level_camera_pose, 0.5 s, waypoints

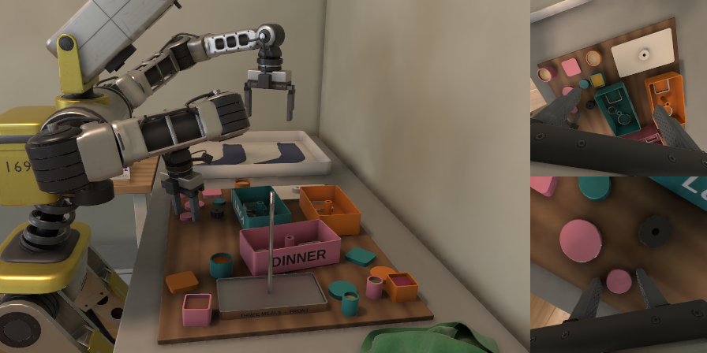R -200 503 1110, 8 99 11, 81 0 -59, 53. L 14 262 1246, 0 100 0, 93 0 -36, 110. Base. Camera 1310, 1 34 94, 100 -2 0
R450626528508599511581500441053 L504565562500600500593500464110 B500500500

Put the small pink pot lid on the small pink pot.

R450626528508599511580500440053 L503565562500600500594500465110
